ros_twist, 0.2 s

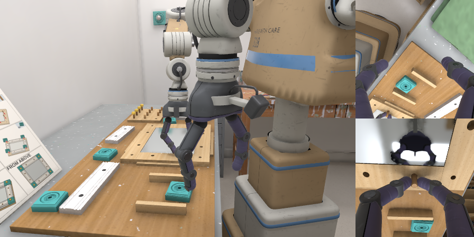R 363 4 55, 4 14 -99, -96 29 0, 6, tips 0 -12 145, 0 11 146. L 356 349 170, 0 -1 -100, 91 41 0, 80, tips 0 48 146, 0 -48 146. Base. Camera 465 691 374, -14 -94 -30, -99 16 -3

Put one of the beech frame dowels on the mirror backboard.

right_twist: {linear: {x: 0.000, y: 0.000, z: 0.000}, angular: {x: 0.00, y: 0.00, z: 0.00}}
right_gripper: {position: 0.011}
right_thumb: {thumb_x: 0.000, thumb_y: -0.012, thumb_z: 0.000}
right_index: {index_x: 0.000, index_y: 0.011, index_z: 0.000}
left_twist: {linear: {x: 0.000, y: 0.000, z: 0.000}, angular: {x: 0.00, y: 0.00, z: 0.00}}
left_gripper: {position: 0.080}
left_thumb: {thumb_x: 0.000, thumb_y: 0.000, thumb_z: 0.000}
left_index: {index_x: 0.000, index_y: 0.000, index_z: 0.000}
cmd_vel: {linear: {x: 0.000, y: 0.000}, angular: {z: 0.00}}
